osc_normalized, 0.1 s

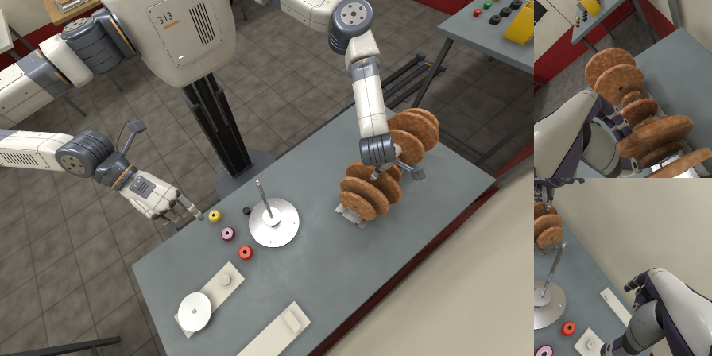R 468 -275 1125, 13 6 -99, 90 41 14, 60, tips 15 -5 124, 15 98 125, 6 43 74, -10 41 66, -21 39 59. L 644 263 927, 1 -6 -100, 18 -98 6, 29, tips 14 -3 124, 20 -48 121, 5 -48 120, -10 -38 59, -21 -38 54. Base. Camera 797 -174 1634, -45 17 -87, 59 80 -15

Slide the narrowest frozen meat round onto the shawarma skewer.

[0.000, 0.000, 0.000, 0.000, 0.000, 0.000, -0.26, 0.000, 0.000, 0.000, 0.000, 0.000, 0.000, 0.000, 0.000, 0.000, 0.000, 0.000, 0.000, 0.000, 0.000, 0.000, -0.002, 0.001, 0.059, 0.000, 0.000, 0.000, 0.39, 0.000, 0.000, 0.000, 0.000, 0.000, 0.000, 0.000, 0.000, 0.000, 0.000, 0.000, 0.000, 0.000, 0.000, 0.000, 0.000, 0.000, 0.000]
